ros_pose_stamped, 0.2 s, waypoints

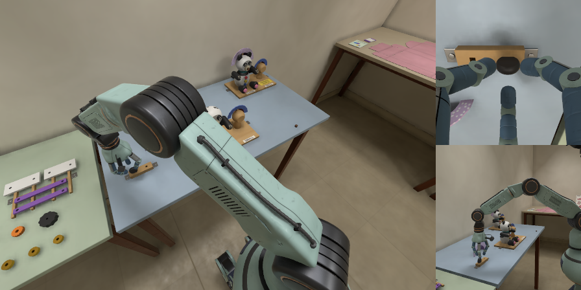R 526 293 78, 1 0 -100, 50 87 0, 30, tips 0 -23 147, 19 12 147, -20 12 147. Base. Head -31 52. Camera 37 171 675, 53 -32 -79, -51 -86 0
pose: {position: {x: 0.5261, y: 0.2929, z: 0.0779}, orientation: {x: 0.258, y: 0.966, z: -0.001, w: 0.004}}
gripper: {position: 0.0301}
thumb: {thumb_x: 0.0000, thumb_y: -0.0231, thumb_z: 0.1467}
index: {index_x: 0.0195, index_y: 0.0116, index_z: 0.1469}
middle: {middle_x: -0.0203, middle_y: 0.0116, middle_z: 0.1467}
base: {forward: 0.0000, left: 0.0000, turn_left: 0.000}
head: {pan: -0.540, tilt: 0.908}

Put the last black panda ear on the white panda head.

pose: {position: {x: 0.5303, y: 0.2920, z: 0.0574}, orientation: {x: 0.258, y: 0.966, z: -0.002, w: -0.002}}
gripper: {position: 0.0300}
thumb: {thumb_x: 0.0000, thumb_y: -0.0229, thumb_z: 0.1466}
index: {index_x: 0.0196, index_y: 0.0112, index_z: 0.1467}
middle: {middle_x: -0.0204, middle_y: 0.0109, middle_z: 0.1470}
base: {forward: 0.0001, left: 0.0000, turn_left: 0.000}
head: {pan: -0.539, tilt: 0.908}
